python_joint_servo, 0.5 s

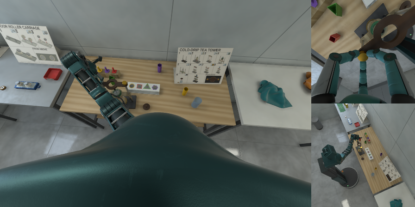R joints -46 44 75 -15 -82 -160, 500 390 292, 0 0 -100, -93 -38 0, 23, tips 0 -19 152, 17 10 151, -19 11 152. Torso joints 770. Base. Camera 92 3 882, 43 2 -90, 6 -100 0
arm.servo_j([-0.800, 0.773, 1.314, -0.263, -1.440, -2.786])
arm.gripper.move(0.023)
arm.move_thumb(0.000, -0.019, 0.152)
arm.move_index(0.017, 0.010, 0.151)
arm.move_middle(-0.019, 0.011, 0.152)
torso.move(0.770)
base.move(0.000, 0.000, 0.000)

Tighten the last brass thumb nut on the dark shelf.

arm.servo_j([-0.873, 0.978, 0.881, -0.709, -1.739, -1.829])
arm.gripper.move(0.008)
arm.move_thumb(0.000, -0.011, 0.148)
arm.move_index(0.007, 0.004, 0.146)
arm.move_middle(-0.007, 0.003, 0.146)
